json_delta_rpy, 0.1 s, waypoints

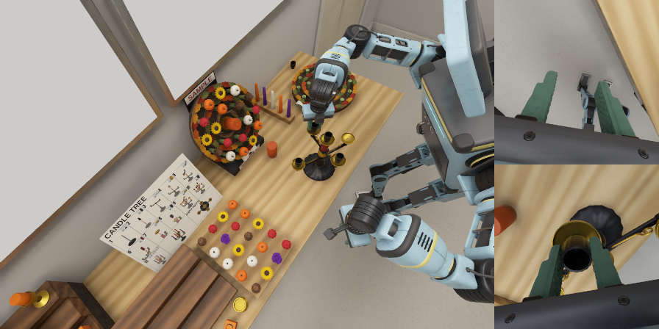R 545 -88 227, 0 0 -100, -100 -6 0, 30. L 519 361 270, 0 0 -100, 10 -99 0, 44. Base. Camera 750 533 1113, 8 -46 -88, -99 3 -11

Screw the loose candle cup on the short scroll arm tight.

{"right": {"position": {"x": -0.3, "y": -0.5, "z": 0.4}, "rotation": {"roll": 0.0, "pitch": 0.0, "yaw": -5.5}, "grip": 0.18}, "left": {"position": {"x": -0.2, "y": 0.0, "z": 0.4}}, "base": {"forward": -0.2, "left": 0.0, "turn_left": 0.0}}
